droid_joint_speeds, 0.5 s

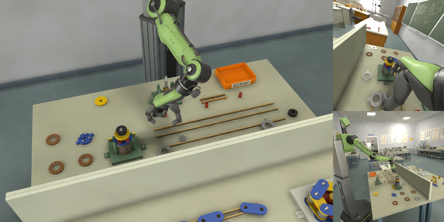R joints 20 40 49 -90 134, 368 -636 953, 14 -24 -96, -87 -50 0, 37, tips 15 11 113, 15 82 114, 6 44 74, -10 40 66. Torso joints 909. Base. Camera 801 -1190 1749, -42 55 -72, 80 59 -1

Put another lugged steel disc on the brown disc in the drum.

[0.00, -0.01, -0.02, 0.02, 0.00, 0.62, 0.000, 0.000, 0.000, 0.000, 0.000, 0.000, 0.000, 0.000, 0.000, 0.000, 0.000, 0.000, -0.100, 0.000, 0.000, 0.000]
